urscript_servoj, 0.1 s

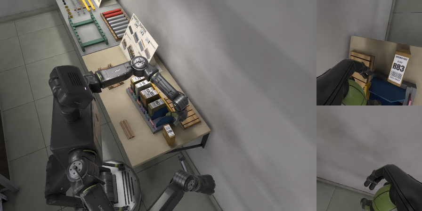R joints 109 69 -105 108 -109 60 -135, 521 -324 262, 2 1 -100, 100 1 2, 26, tips 15 26 125, 24 67 125, 6 67 125, -10 40 66, -22 39 59. L joints 92 20 -101 79 80 -89 36, 506 128 157, -45 45 -77, -80 17 57, 61, tips 15 -9 125, 24 -85 126, 6 -85 126, -10 -40 66, -22 -39 59. Torso joints 439. Base. Camera 249 -611 1326, 13 58 -81, 98 -20 1
servoj([1.8974, 1.1963, -1.8407, 1.8877, -1.8946, 1.0548, -2.3574]) # right
rq_move(186) # right
set_thumb([0.015, 0.026, 0.125]) # right
set_index([0.024, 0.067, 0.125]) # right
set_middle([0.006, 0.067, 0.125]) # right
set_ring([-0.010, 0.040, 0.066]) # right
set_little([-0.022, 0.039, 0.059]) # right
servoj([1.6023, 0.3437, -1.7668, 1.3763, 1.3912, -1.5583, 0.6322]) # left
rq_move(93) # left
set_thumb([0.015, -0.009, 0.125]) # left
set_index([0.024, -0.085, 0.126]) # left
set_middle([0.006, -0.085, 0.126]) # left
set_ring([-0.010, -0.040, 0.066]) # left
set_little([-0.022, -0.039, 0.059]) # left
set_torso([0.439])
set_base([0.000, 0.000, 0.0000])

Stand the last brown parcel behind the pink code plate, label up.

rq_move(187) # right
set_thumb([0.015, 0.026, 0.124]) # right
set_index([0.024, 0.068, 0.125]) # right
set_little([-0.021, 0.039, 0.059]) # right
servoj([1.6051, 0.4004, -1.7491, 1.4949, 1.3484, -1.4884, 0.6123]) # left
rq_move(0) # left
set_thumb([0.015, 0.012, 0.123]) # left
set_index([0.024, -0.103, 0.125]) # left
set_middle([0.006, -0.107, 0.125]) # left
set_ring([-0.010, -0.040, 0.065]) # left
set_little([-0.021, -0.039, 0.060]) # left
set_base([0.000, 0.000, 0.0005])
